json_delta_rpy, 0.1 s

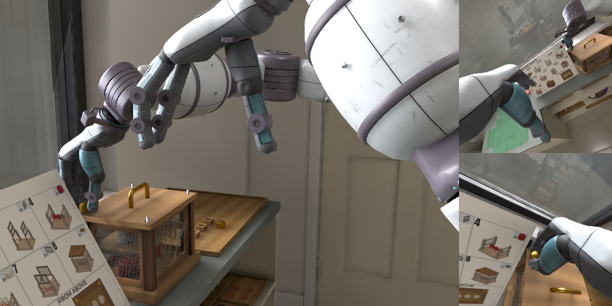R 837 225 191, -4 2 -100, 96 -29 -4, 17, tips 21 40 153, 34 77 155, 9 78 155. L 459 546 411, 0 1 -100, -100 2 0, 119, tips 21 14 152, 30 -130 154, 6 -130 154. Base. Camera 230 1171 543, 30 -93 -23, -95 -31 0

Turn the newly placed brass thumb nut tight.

{"right": {"position": {"x": 0.0, "y": 0.5, "z": -0.1}, "rotation": {"roll": 0.3, "pitch": 0.0, "yaw": -8.5}, "grip": 0.02}}
